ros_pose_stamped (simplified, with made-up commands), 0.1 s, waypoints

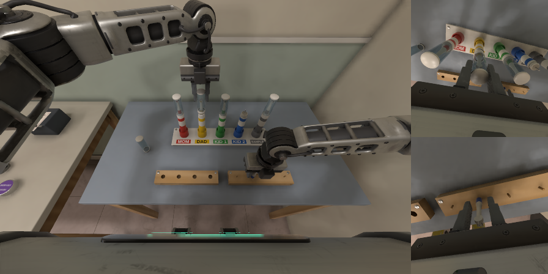R 293 -179 51, 0 0 -100, -1 -100 0, 32. L 504 16 230, 0 0 -100, 0 -100 0, 28. Base. Head 0 54. Camera 113 0 536, 58 0 -81, 0 -100 0
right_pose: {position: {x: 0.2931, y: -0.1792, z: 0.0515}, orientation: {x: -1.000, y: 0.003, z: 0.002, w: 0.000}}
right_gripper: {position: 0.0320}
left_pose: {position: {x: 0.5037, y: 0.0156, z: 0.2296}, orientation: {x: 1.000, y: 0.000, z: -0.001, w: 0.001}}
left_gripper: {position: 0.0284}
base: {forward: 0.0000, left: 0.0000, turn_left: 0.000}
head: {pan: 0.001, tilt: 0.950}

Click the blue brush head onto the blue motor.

right_pose: {position: {x: 0.2934, y: -0.1790, z: 0.0437}, orientation: {x: -1.000, y: 0.005, z: -0.002, w: 0.004}}
right_gripper: {position: 0.0060}
left_pose: {position: {x: 0.5034, y: 0.0156, z: 0.2127}, orientation: {x: 1.000, y: -0.001, z: 0.003, w: 0.001}}
left_gripper: {position: 0.0225}
base: {forward: -0.0001, left: -0.0001, turn_left: 0.000}
head: {pan: -0.003, tilt: 0.946}
